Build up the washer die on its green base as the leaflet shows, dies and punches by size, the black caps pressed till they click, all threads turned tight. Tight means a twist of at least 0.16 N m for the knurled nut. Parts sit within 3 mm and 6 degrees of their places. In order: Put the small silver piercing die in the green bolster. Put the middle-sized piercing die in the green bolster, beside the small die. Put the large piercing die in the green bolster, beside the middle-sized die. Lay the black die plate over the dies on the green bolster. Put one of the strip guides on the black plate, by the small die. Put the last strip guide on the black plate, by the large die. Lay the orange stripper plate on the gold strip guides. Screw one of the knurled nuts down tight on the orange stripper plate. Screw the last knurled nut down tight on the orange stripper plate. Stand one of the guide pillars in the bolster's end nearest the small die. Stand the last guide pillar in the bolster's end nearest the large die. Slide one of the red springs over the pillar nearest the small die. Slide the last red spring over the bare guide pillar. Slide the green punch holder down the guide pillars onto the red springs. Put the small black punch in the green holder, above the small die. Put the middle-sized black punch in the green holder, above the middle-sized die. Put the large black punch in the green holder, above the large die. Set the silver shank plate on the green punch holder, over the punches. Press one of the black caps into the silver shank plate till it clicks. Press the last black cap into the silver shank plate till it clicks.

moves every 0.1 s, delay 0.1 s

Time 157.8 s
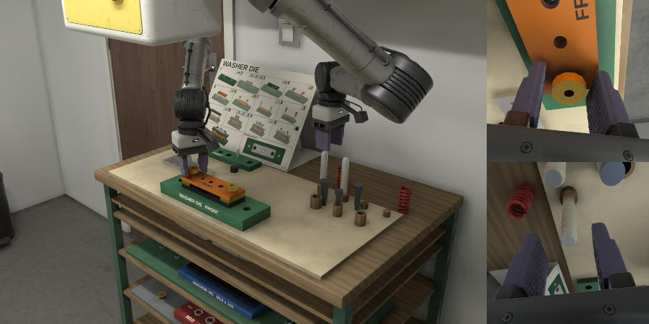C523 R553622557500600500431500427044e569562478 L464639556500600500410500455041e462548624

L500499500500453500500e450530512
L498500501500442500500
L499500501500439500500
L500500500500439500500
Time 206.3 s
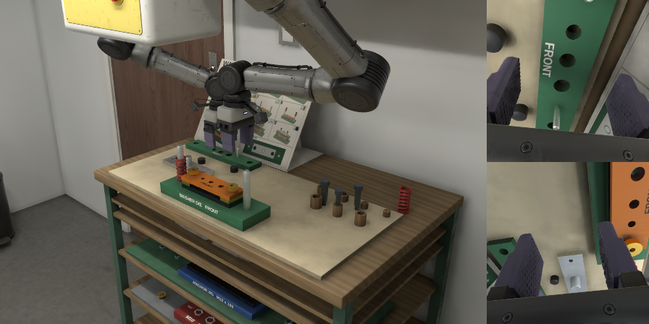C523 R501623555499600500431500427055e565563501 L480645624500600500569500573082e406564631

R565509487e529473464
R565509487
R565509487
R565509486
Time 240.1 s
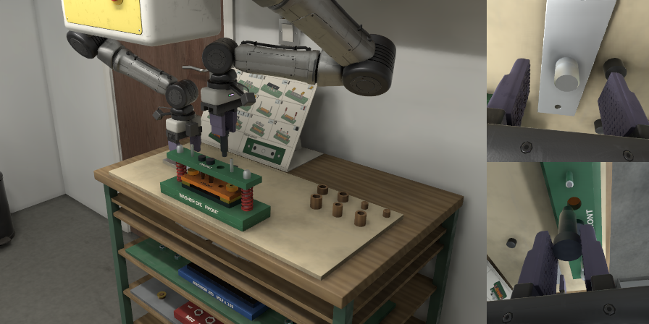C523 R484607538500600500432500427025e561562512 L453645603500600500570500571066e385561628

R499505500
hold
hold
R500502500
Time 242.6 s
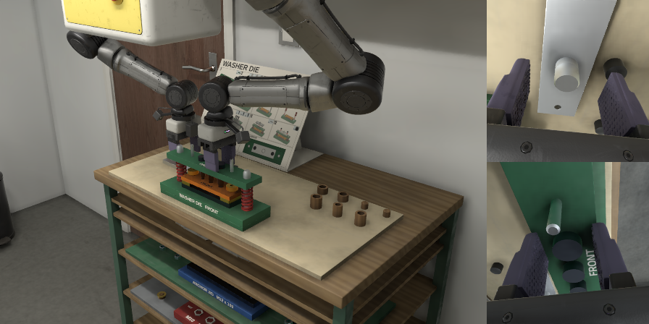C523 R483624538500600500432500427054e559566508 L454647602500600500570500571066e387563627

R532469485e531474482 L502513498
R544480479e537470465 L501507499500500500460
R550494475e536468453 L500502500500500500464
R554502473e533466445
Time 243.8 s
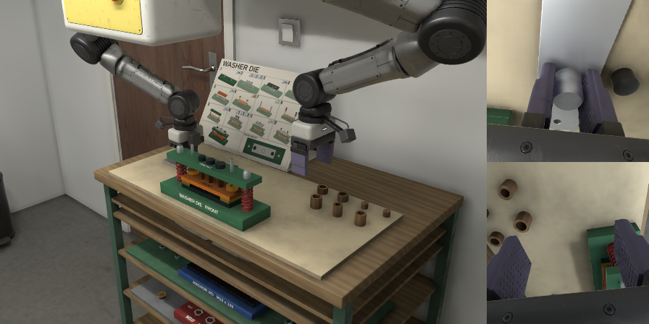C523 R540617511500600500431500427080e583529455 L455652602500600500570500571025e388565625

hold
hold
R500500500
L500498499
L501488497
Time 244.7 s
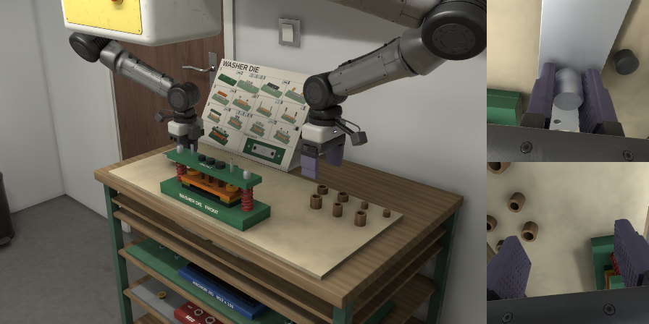C523 R542618510500600500431500427080e583528454 L457640596499600500570500571025e388563627

L517444459e521506500
L517448457e527513495
L519453454499499499500e536518489
L521462448e544525481
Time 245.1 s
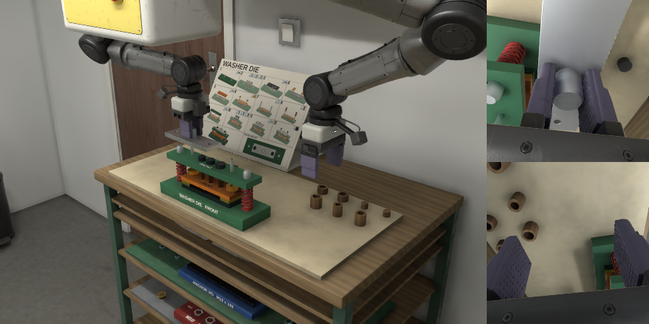C523 R542618510500600500431500427080e583528454 L463619579500600500570500571025e399568625

L523472443e551529471
L524484438500500500500e552531462
L523494439e548528457
L519501452e535520463
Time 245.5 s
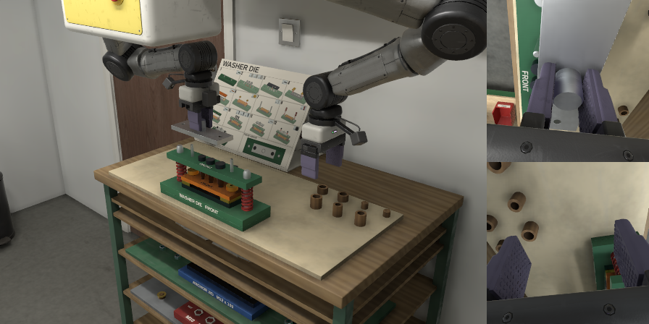C523 R542617510500600500431500427080e583528454 L473610555500600501569500572025e420580611

L513505467e521513474
L506503485e509506488
Le503502497
hold
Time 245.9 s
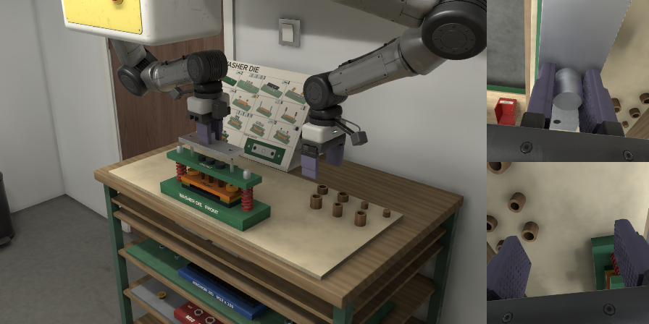C523 R542618509500600500431500427080e583528454 L477612543500600500569500572025e425584604

L500497501500499500500
L500497500
hold
hold
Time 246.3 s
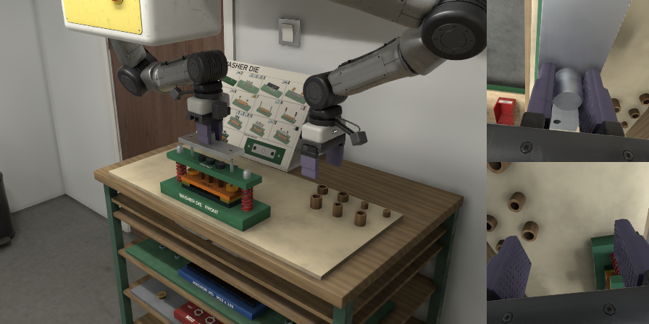C523 R542618510500600500431500427080e583528454 L477612543500600500569500573025e425584604

L501500500
L501503501
L500504501
L499505501
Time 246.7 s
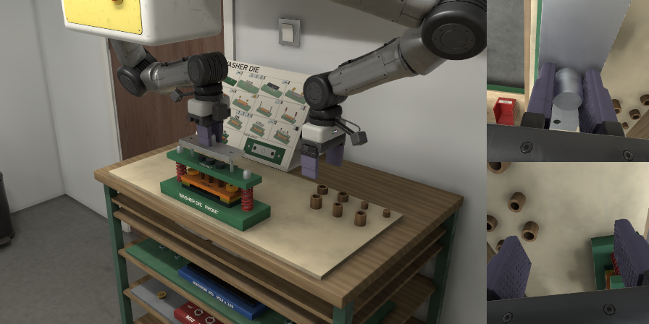C523 R542618510500600500431500427080e583528454 L477614543500600500569500573025e425584604

L500509500
L500512500
L500510500
L500509500500500500514
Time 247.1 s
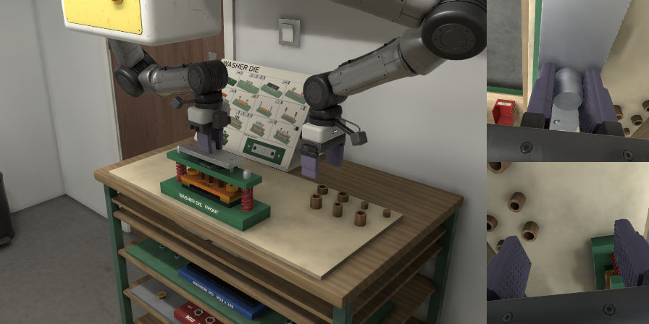C523 R542618510500600500431500427080e583528454 L477619543500600500569500573025e423584603

L500504500
hold
hold
hold
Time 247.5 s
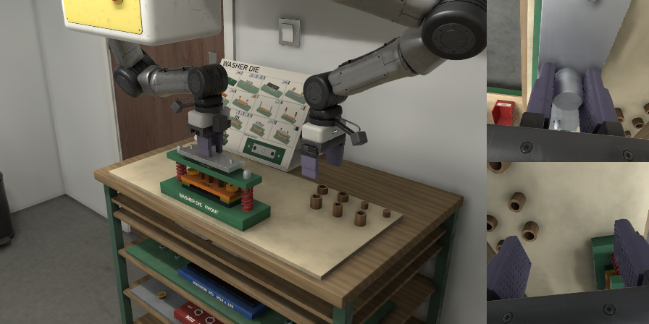C523 R542618510500600500431500427080e583528454 L477620543500600500569500573035e423584603

hold
hold
hold
L500488500500500500511
L501476503
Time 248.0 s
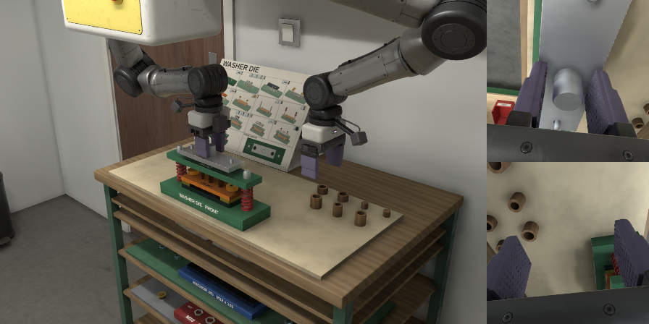C523 R542618510500600500431500427080e583528454 L477619543500600500569500573039e423584603

L505471515
L508476531e508481529
L511494545e502473541
L513514552e490475538
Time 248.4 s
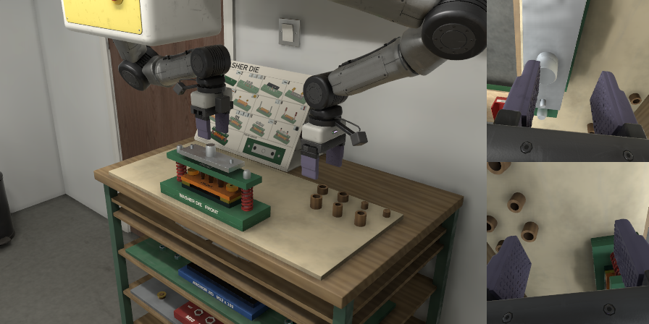C523 R542618510500600500431500427080e583528454 L480610555500600500569499573050e425578614

L512530550
L511538547
L511541546e482495509
L511541547e486498505
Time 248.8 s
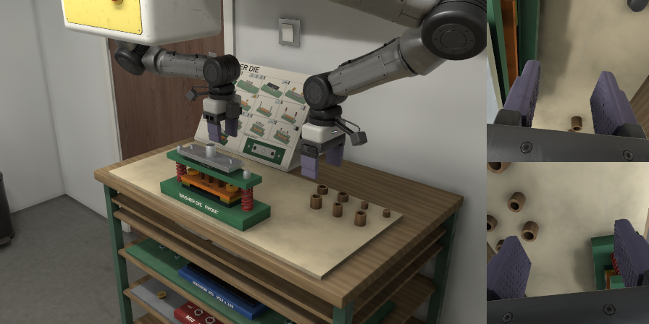C523 R542618510500600500431500427080e583528454 L485625575500600500569500573050e418572622

L511541545
L511540544
L509531535
L506522524
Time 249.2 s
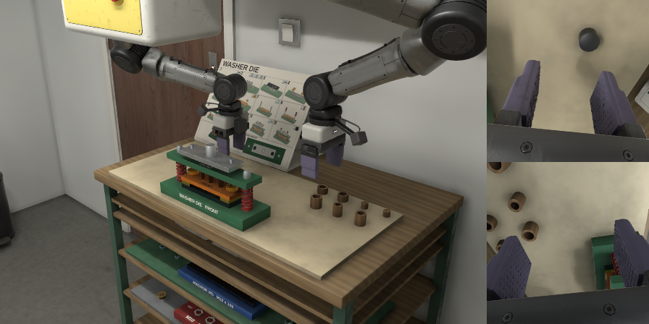C523 R542618510500600500431500427080e583528454 L489641593499600500569500573050e417572623

L503511512
hold
hold
hold
L500509499
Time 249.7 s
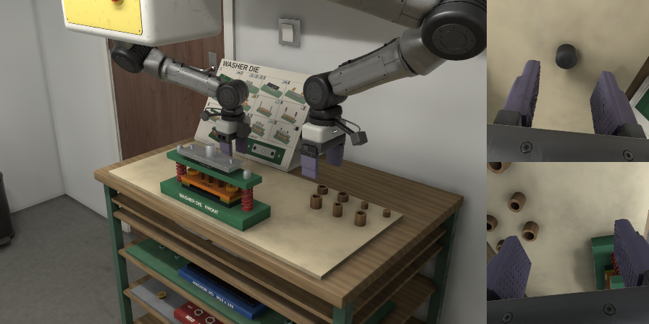C523 R542618510500600500431500427080e583528454 L490644596500600500569500573050e417572623

L500519498
L499524498
L499523499
L500518500
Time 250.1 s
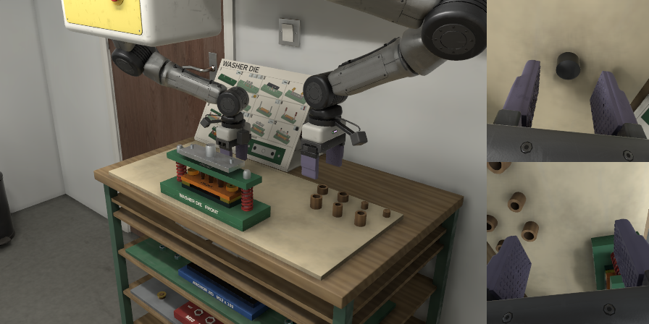C523 R542618510500600500431500427080e583528454 L490651596500600500569500573050e418574619

L501511500
L500505500
hold
hold
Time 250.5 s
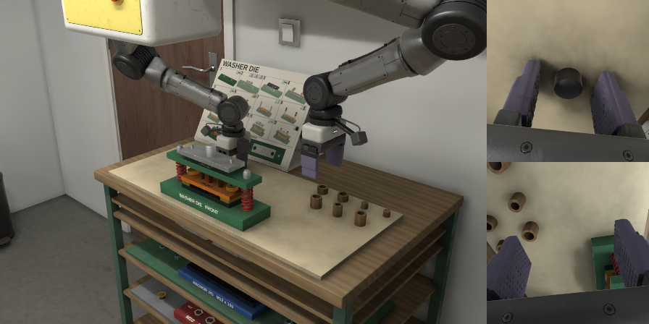C523 R542618510500600500431500427080e583528454 L490655596500600500569500573050e419575618

L500500500500500500464
hold
hold
hold
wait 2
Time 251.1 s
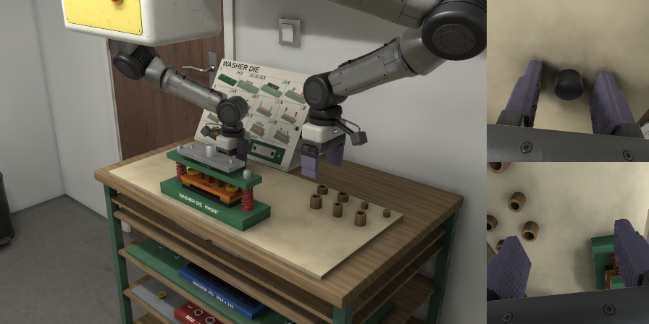C523 R542618510500600500431500427080e583528454 L490656596500600500569500573038e419575618

hold
hold
hold
hold
L500488497500500500490
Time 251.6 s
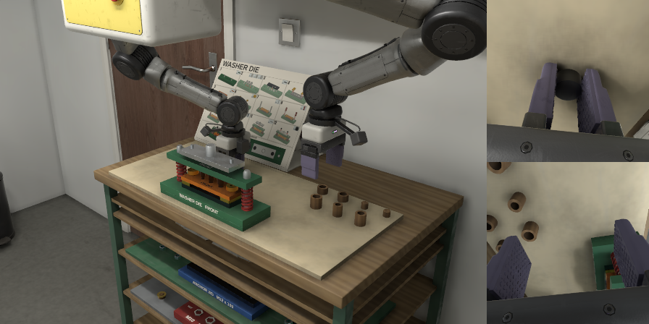C523 R542618510500600500431500427080e583528454 L490656596500600500569500573023e419575618

L500475490
L500465474
L501461457
L501459447
